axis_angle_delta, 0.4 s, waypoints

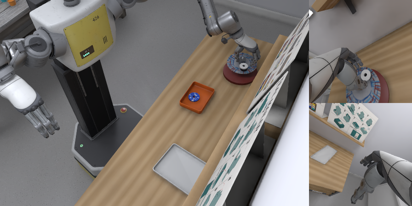R 443 -409 496, 0 0 -100, 100 0 0, 104, tips 9 -10 133, 25 112 135, 7 113 135, -11 113 131. L 606 508 128, 0 0 -100, -93 -38 0, 50, tips 13 -17 134, 25 -84 135, 6 -84 135, -11 -84 131. Base. Camera 1070 -522 1187, -46 41 -78, 73 68 -7

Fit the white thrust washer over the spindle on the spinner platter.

right position: 0.0 0.0 0.0
left position: -0.1 -0.1 -2.0; rotation: 0.00 0.02 -1.00 2.5; gripper: 4.1; thumb: 0.1 -0.9 -0.1; index: 0.0 0.5 -0.1; middle: 0.0 0.2 -0.1; ring: 0.0 0.2 0.0
base: 0.0 0.0 0.0
